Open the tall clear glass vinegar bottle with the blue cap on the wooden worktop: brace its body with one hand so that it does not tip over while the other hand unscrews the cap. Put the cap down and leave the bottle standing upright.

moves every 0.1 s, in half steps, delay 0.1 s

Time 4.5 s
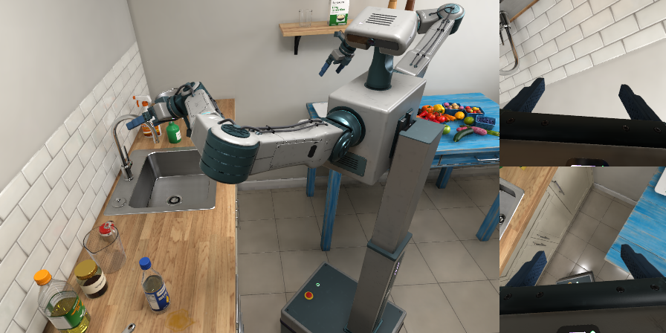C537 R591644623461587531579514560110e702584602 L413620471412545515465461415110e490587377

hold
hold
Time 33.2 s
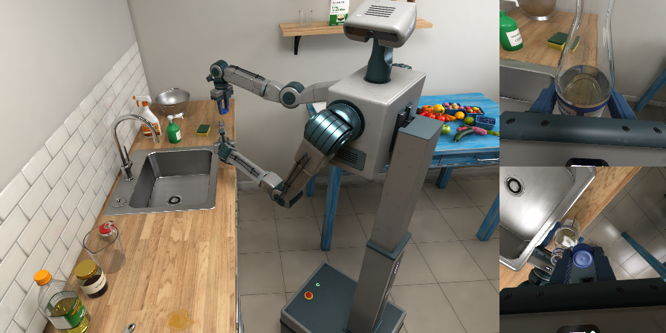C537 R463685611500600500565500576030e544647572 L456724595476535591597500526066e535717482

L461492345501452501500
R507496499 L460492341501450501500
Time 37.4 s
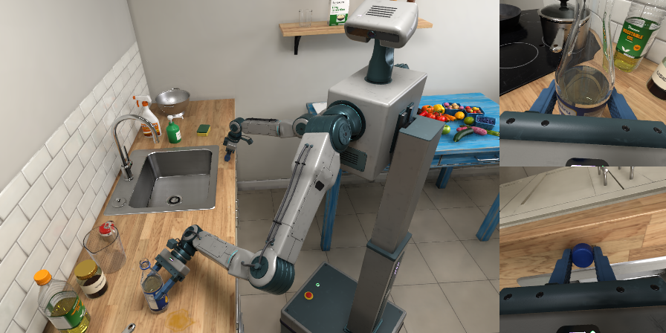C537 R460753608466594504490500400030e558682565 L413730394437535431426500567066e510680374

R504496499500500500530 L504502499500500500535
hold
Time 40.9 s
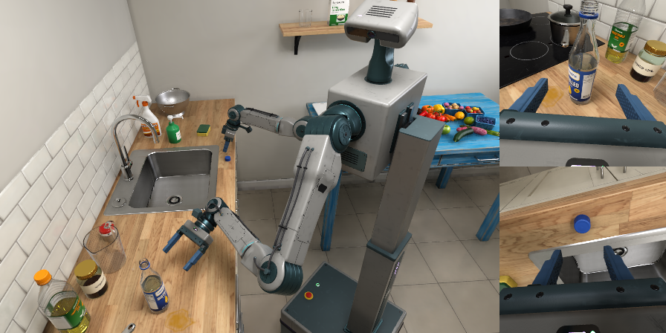C537 R460735608466594504490500400060e559684562 L431718415437535431426500567101e516688378

done
